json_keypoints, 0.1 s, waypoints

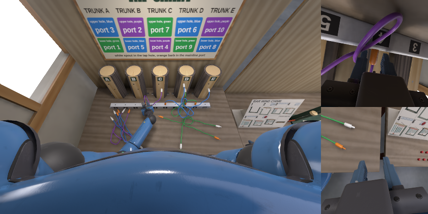R 208 -549 1093, 50 -22 -84, 20 -91 36, 36. L 558 134 915, 82 30 -49, -35 94 0, 30. Base. Head 0 62. Camera 94 0 1738, 47 0 -88, 0 -100 0
{"right": {"points": [147.8, -523.0, 1193.5, 202.1, -523.7, 1082.9, 213.2, -574.4, 1102.7]}, "left": {"points": [460.0, 97.9, 973.3, 549.7, 157.4, 914.6, 567.1, 110.2, 914.8]}, "base": [0.0, 0.0, 0.000], "head": [0.000, 1.081]}

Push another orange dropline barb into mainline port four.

{"right": {"points": [148.8, -524.3, 1193.5, 202.5, -524.4, 1082.6, 214.1, -575.0, 1102.1]}, "left": {"points": [430.5, 87.2, 983.7, 518.5, 150.1, 924.5, 538.3, 97.5, 924.9]}, "base": [-0.3, 0.0, -0.001], "head": [0.001, 1.072]}
